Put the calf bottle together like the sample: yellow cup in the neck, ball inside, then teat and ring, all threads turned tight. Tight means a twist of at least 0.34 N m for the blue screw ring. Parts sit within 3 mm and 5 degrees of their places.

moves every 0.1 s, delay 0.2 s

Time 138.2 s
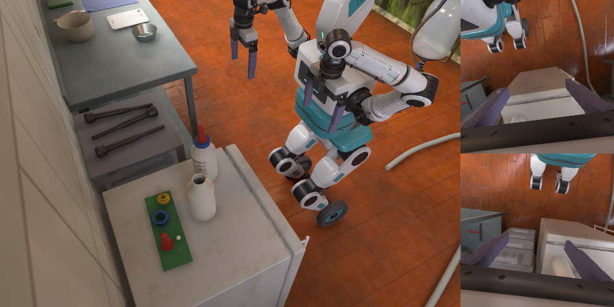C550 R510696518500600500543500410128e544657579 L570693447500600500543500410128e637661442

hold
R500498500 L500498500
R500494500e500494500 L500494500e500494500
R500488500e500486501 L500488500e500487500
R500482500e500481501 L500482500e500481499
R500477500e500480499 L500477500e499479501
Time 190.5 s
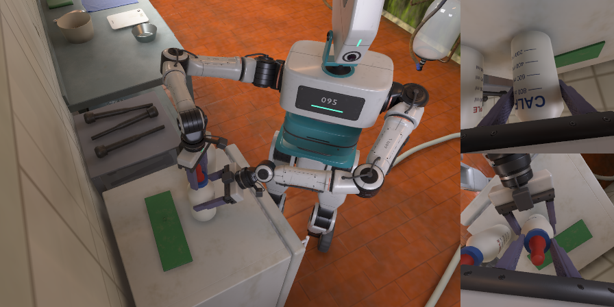C550 R473725408500600500443500418057e454663480 L468749408413550498503500400091e599705393

R500501499500552500500e501496500
R500501499500552499500
R500501500500551499500
R500501500500551500500e501496501
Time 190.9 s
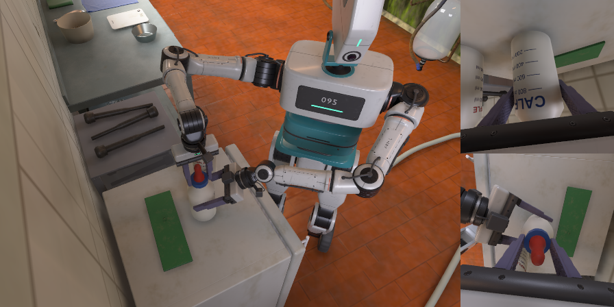C550 R473725408500600500402500481057e454661480 L468749408413550498503500400091e599705393

R500501499500552500500
R500501499500552500500
R500501499500552500500
R500501500499552500500e501496502
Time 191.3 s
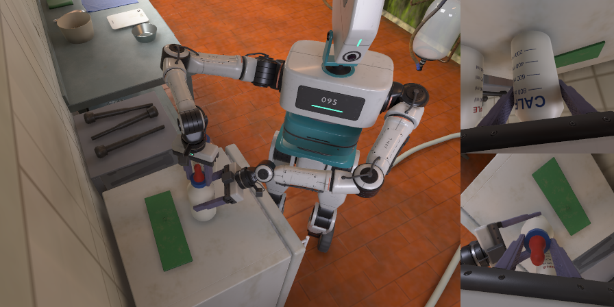C550 R473725408500600501416499555057e454660480 L468749408413550498503500400091e599705393

R500501500499552500500
R499501499500552500500
R499501499500552500500e502495500
R499501499499552500500
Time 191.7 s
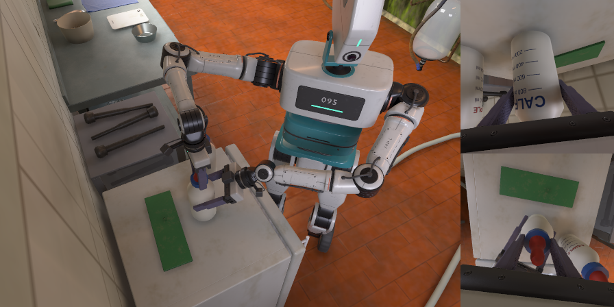C550 R473725408500600501479499598057e455659480 L468749408414550497503500400091e599705393

R500501500499551500500
R499501499500551500500
R500501499500552500500e502494500
R500501499500549500500
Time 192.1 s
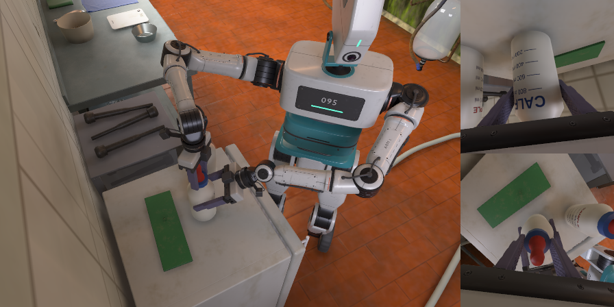C550 R473725408500600500553499585057e455657481 L468749408414550497503500400091e599705393

R500501500500530500500
R499501500500511500500
hold
hold
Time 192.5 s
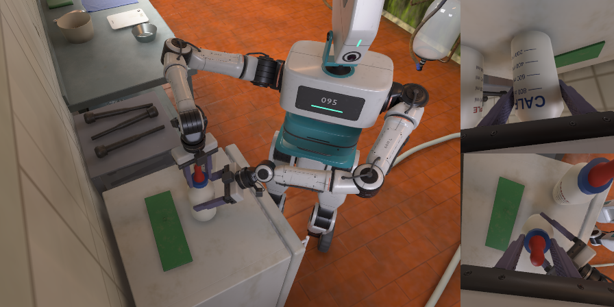C550 R473725408501600500586499551057e456656481 L468749408413550497503500400091e599705393

R500501500500500500510
hold
hold
hold
R500499500500496500500
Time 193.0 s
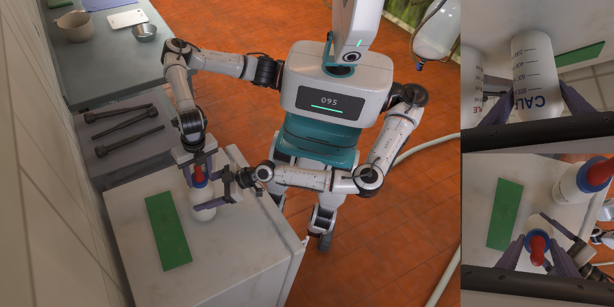C550 R473725408501600500586499551067e456656481 L468749408413550497503500400091e599705393

R500499500499479500500
R500500500499462500500
R500501500500454500500e499502499
R500500500500452500500
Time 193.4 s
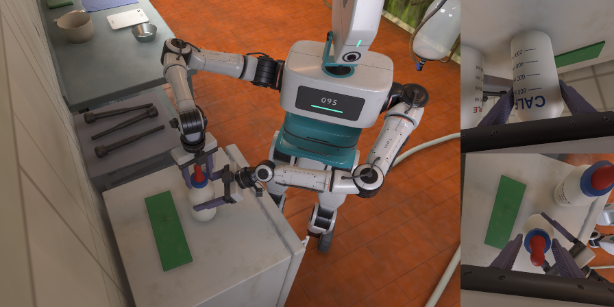C550 R473725408501600500573500568067e455657481 L468749408413550497503500400091e599705393

R500500500500451500500
R500500500500451500500
R500500500500452500500
R500500500499452500500e500501501
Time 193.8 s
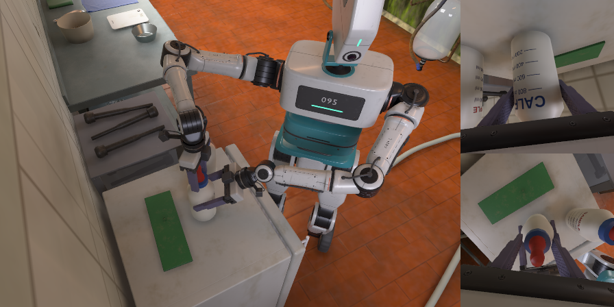C550 R473725408501600500510500600067e455658481 L468749408413550497503500400091e599705393

R500500500499452500500
R500499500500452500500
R500500500500452500500
R500500500500455500500
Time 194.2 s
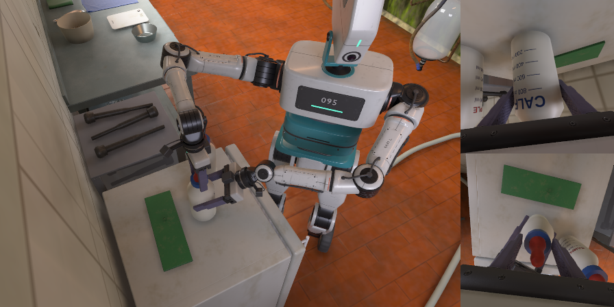C550 R473725408500600500442500581067e455660480 L468749408413550497503500400091e599705393

R500500500500471500500
R500500500
hold
hold
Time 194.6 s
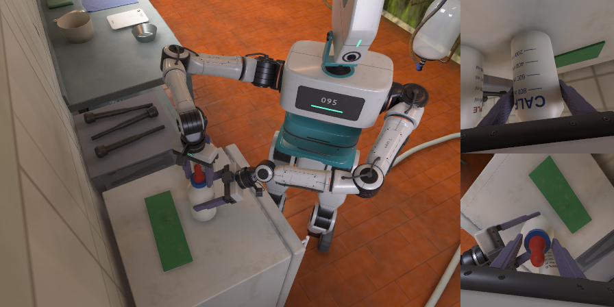C550 R473725408500600500409500541067e454661480 L468749408413550497503500400091e599705393

R500500500500500500478
hold
hold
hold
hold
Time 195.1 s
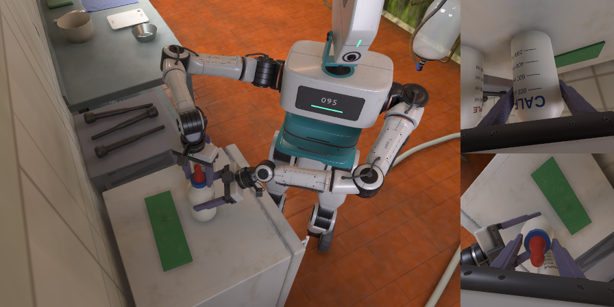C550 R473725408500600500409500540057e454661480 L468749408414550497503500400091e599705393

hold
R500500500500511500500e501496501
R500500500500531500500
R500500500500546500500
R500500500500550500500
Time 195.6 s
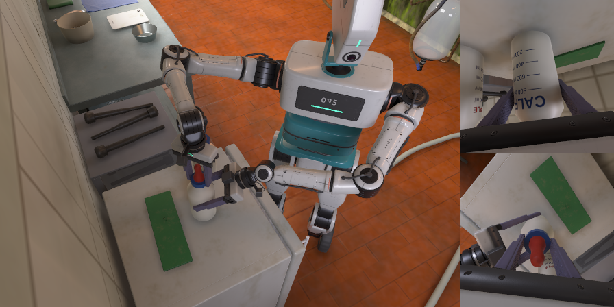C550 R473725408500600500414500552057e454660481 L468749408414550498503500400091e599705393

R500500500500544500500e501496500
R500500500500533500500
R500500500500522500500
R500500500500512500500
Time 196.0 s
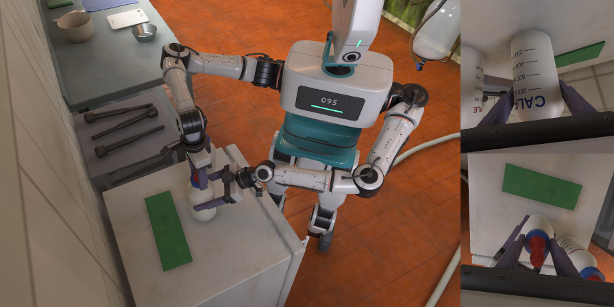C550 R473725408501600500465500594057e455659481 L468749408414550498503500400091e599705393

R500500500500506500500
R500500500500505500500
R500500500500505500500
R500500500500504500500
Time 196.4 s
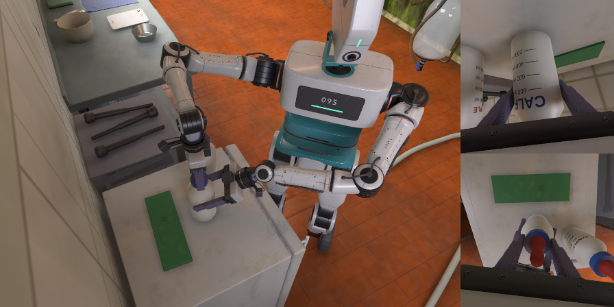C550 R473725408500600500482500598057e455659481 L468749408414550498503500400091e599705393

R500500500500507500500
R500500500500511500500
R500500499500511500500
R500500499500509500500
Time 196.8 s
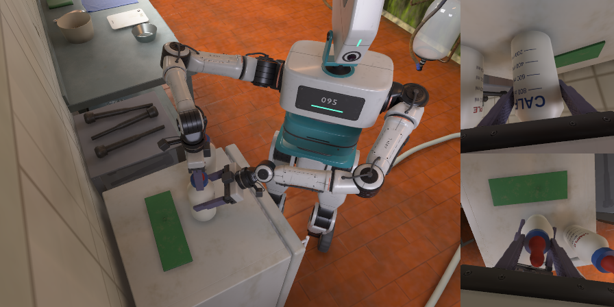C550 R473725408500600500491500600057e455659481 L468749408413550498502500400091e599705393

R500500500500497500500 L500500500500500500500
hold
L500500501500500500500
hold
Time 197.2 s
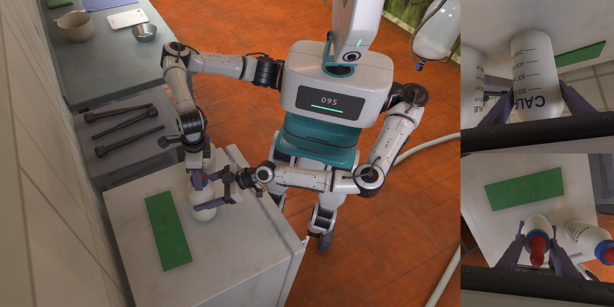C550 R473725408500600500495500600057e455659481 L468749408414550498502500400091e599705393

hold
R500500500500509500500
R500500500500516500500
R500500500500514500500
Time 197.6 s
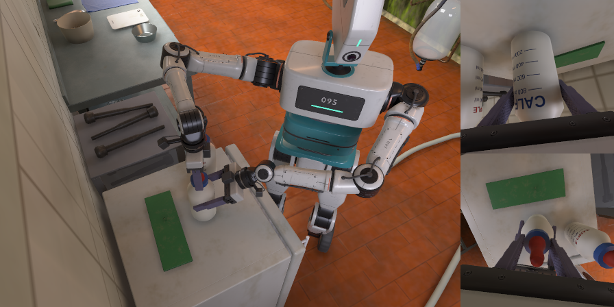C550 R473725408500600500495500600057e455659481 L468749408413550498502500400091e599705393

hold
L499500499500498500500
R499500499
hold
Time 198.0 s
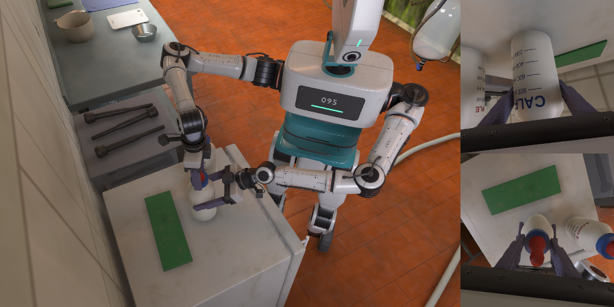C550 R473725408500600500508500600057e455659481 L468749408413550500500500400091e599703392

R500500500500503500519 L500500499500497500537
R500500500
hold
hold
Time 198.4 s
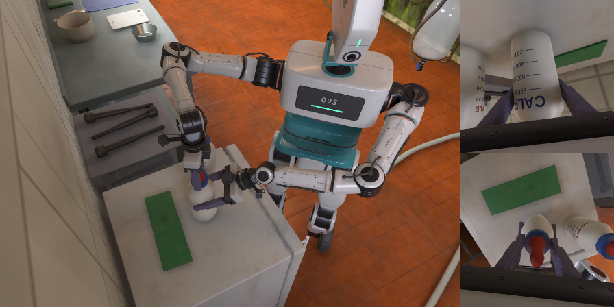C550 R473725408500600500508500600057e455659481 L468749408413550500500500400091e599703392

hold
hold
R500499500 L501500500
R500491500 L509498500
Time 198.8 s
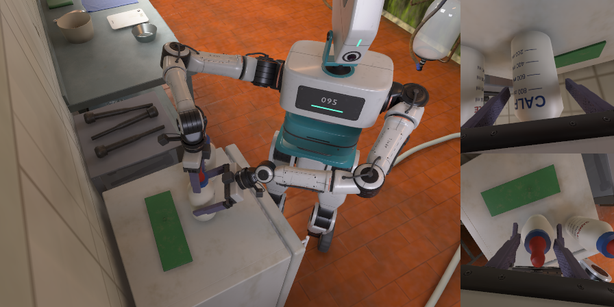C550 R473725408500600500511500599076e455659481 L468749408414550499502500400128e599705393

R500480500 L519495499
R501466500 L532492500
R500455500e507482498 L542491501
R500454500 L544490501
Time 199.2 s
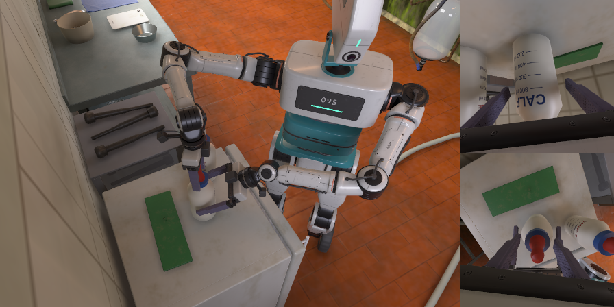C550 R473719408501600500511500599076e456656481 L474747408414550498502500400128e606706388

R500460500 L539491501
R500472500 L527494500
R500483500 L516496500
R500492500 L507499500
